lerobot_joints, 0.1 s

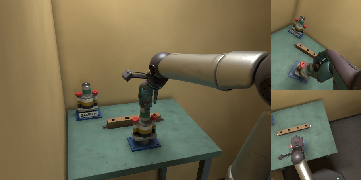R joints 58 -11 61 109 -4 41 23, 480 43 171, 0 0 -100, 97 -26 0, 29, tips 14 26 124, 23 70 126, 4 71 125, -12 64 122, -28 66 109. Torso joints 554. Base. Camera -135 406 585, 80 -42 -43, -45 -89 2
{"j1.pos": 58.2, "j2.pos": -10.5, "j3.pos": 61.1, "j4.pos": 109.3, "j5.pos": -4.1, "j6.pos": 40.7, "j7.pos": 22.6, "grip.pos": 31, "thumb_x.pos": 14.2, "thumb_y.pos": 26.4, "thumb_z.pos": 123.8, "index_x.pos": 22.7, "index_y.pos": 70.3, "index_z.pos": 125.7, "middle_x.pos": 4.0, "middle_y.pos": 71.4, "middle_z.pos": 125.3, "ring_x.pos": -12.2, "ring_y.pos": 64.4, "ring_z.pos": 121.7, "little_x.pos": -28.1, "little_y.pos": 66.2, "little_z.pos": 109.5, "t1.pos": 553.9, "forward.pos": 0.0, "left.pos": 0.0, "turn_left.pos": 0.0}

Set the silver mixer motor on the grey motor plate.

{"j1.pos": 58.7, "j2.pos": -10.1, "j3.pos": 62.0, "j4.pos": 110.0, "j5.pos": -5.0, "j6.pos": 39.8, "j7.pos": 23.6, "grip.pos": 15, "thumb_x.pos": 18.6, "thumb_y.pos": 57.4, "thumb_z.pos": 111.8, "index_x.pos": 20.8, "index_y.pos": 49.1, "index_z.pos": 119.3, "middle_x.pos": 4.4, "middle_y.pos": 58.7, "middle_z.pos": 120.9, "ring_x.pos": -12.2, "ring_y.pos": 64.3, "ring_z.pos": 121.8, "little_x.pos": -28.0, "little_y.pos": 66.0, "little_z.pos": 109.4, "t1.pos": 554.0, "forward.pos": 0.0, "left.pos": 0.0, "turn_left.pos": 0.0}
